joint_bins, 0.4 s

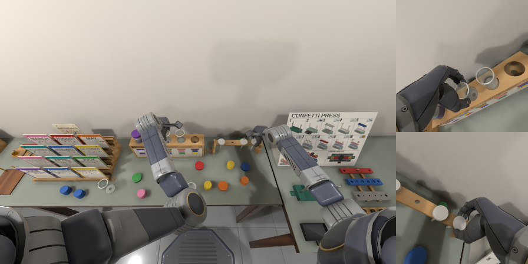R joints 58 42 -79 73 28 -50 23, 576 -305 909, 0 -1 -100, 100 -8 0, 32, tips 15 22 124, 24 69 125, 6 69 125, -10 40 63, -21 39 57. L joints -52 45 77 85 -27 -62 -28, 573 159 975, 0 0 -100, -100 -1 0, 37, tips 15 -19 124, 24 -71 125, 6 -72 125, -10 -42 56, -22 -42 51. Torso joints 734. Base. Head 0 52. Camera 109 -2 1588, 61 0 -79, 0 -100 0

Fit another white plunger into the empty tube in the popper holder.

130 132 131 138 131 117 128 43 128 128 128 128 128 128 128 128 128 128 128 125 129 129 126 128 128 128 129 128 127 128 107 127 142 130 129 120 129 128 121 130 128 128 128 128 128 128 128 128 128 128 128 128
